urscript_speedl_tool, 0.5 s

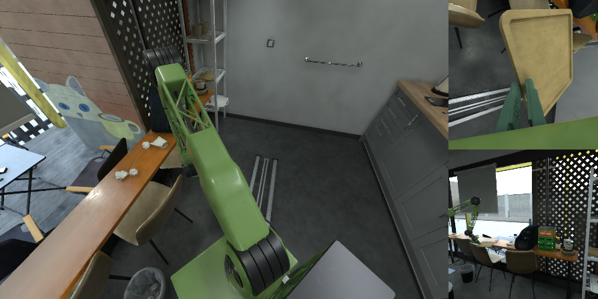R -168 863 709, -6 75 65, -6 -66 75, 11. Base. Camera 989, 0 71 71, 100 0 0

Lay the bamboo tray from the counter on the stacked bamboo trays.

speedl(in_tool([0.000, 0.000, 0.000, 0.00, 0.00, 0.00]), a=5)
rq_move(255)
set_base([0.083, -0.110, 0.031])
